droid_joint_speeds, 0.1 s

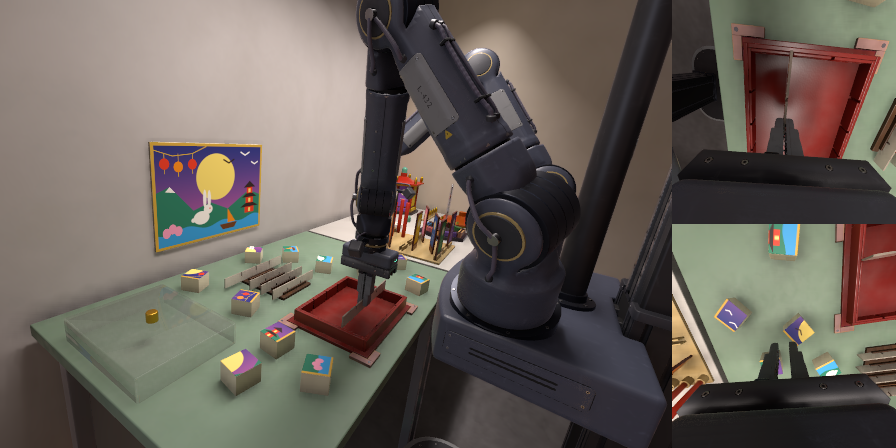R joints -16 39 -6 107 -24 40 31, 440 -130 119, 0 1 -100, 0 100 1, 14. L joints -16 41 -4 131 -54 20 -20, 319 126 58, 0 -2 -100, 100 7 0, 2. Torso joints 542. Base. Camera 27 704 404, 53 -80 -27, -81 -58 10

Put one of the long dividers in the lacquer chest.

[0.00, 0.00, 0.00, 0.00, 0.00, 0.00, 0.00, 0.87, -0.13, 0.11, -0.10, -0.02, -0.07, -0.04, 0.13, 0.97, 0.000, 0.000, 0.000, 0.00]
